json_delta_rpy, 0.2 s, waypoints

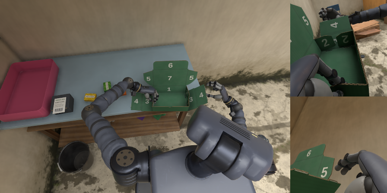R 539 -264 117, 43 89 -19, 38 1 93, 62, tips 16 8 124, 24 85 125, 6 85 125, -10 40 66, -21 39 59. L 509 86 52, -36 -31 -88, -21 94 -25, 0, tips 8 -40 123, 24 -49 125, 6 -55 125, -10 -43 56, -21 -42 49. Base. Camera -15 152 972, 52 -1 -85, -5 -100 -2

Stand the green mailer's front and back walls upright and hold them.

{"right": {"position": {"x": 0.6, "y": 0.1, "z": -0.9}, "rotation": {"roll": 0.0, "pitch": 0.1, "yaw": 0.0}, "thumb": {"thumb_x": 0.2, "thumb_y": 0.6, "thumb_z": 0.0}, "index": {"index_x": 0.0, "index_y": 0.1, "index_z": 0.0}, "middle": {"middle_x": 0.0, "middle_y": 0.2, "middle_z": 0.0}, "ring": {"ring_x": -0.1, "ring_y": 0.1, "ring_z": -0.3}, "little": {"little_x": 0.3, "little_y": 0.0, "little_z": 0.0}}, "left": {"position": {"x": -2.2, "y": -2.4, "z": -4.9}, "rotation": {"roll": -0.2, "pitch": 2.1, "yaw": 4.5}, "thumb": {"thumb_x": 8.2, "thumb_y": -12.0, "thumb_z": -3.3}, "index": {"index_x": -2.9, "index_y": 8.0, "index_z": -2.7}, "middle": {"middle_x": -0.5, "middle_y": 6.5, "middle_z": -3.1}, "ring": {"ring_x": 0.1, "ring_y": -0.2, "ring_z": -0.4}, "little": {"little_x": 0.0, "little_y": 0.8, "little_z": 1.6}}, "base": {"forward": -0.2, "left": 0.0, "turn_left": 0.0}}
